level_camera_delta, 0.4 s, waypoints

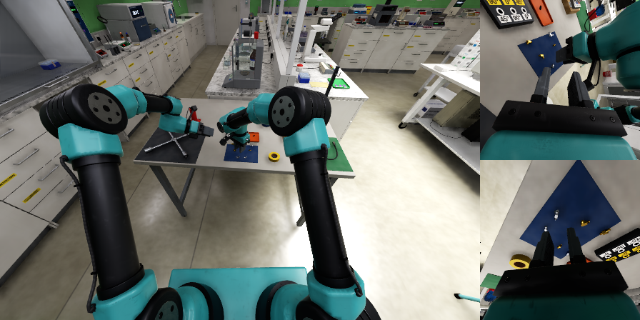R -1 595 636, 0 100 1, -74 0 68, 26. L -152 500 647, 87 46 19, 47 -62 -63, 32. Camera 1500, 0 74 68, 100 0 0

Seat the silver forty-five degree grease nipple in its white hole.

R482520482497541502500 L495498498509502501500
